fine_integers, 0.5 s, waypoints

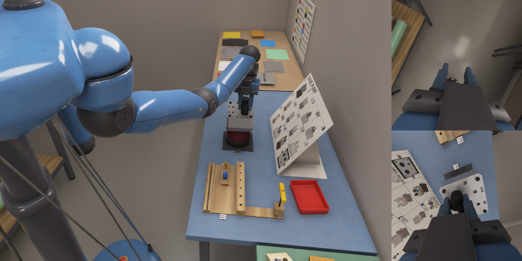R 705 -34 1031, 0 0 -100, -57 82 0, 32. L 243 522 1004, 21 39 -90, 88 -47 0, 41. Base. Camera -72 -723 1650, 48 65 -59, 79 -61 -3
70450,-3435,103054,-9353,29957,20,3167,24302,52208,100364,-24436,-14706,-5657,4075,0,0,0

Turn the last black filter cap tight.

70493,-3459,103003,-7820,30435,-26,0,24326,52174,100388,-24496,-14710,-5663,4075,40,46,0
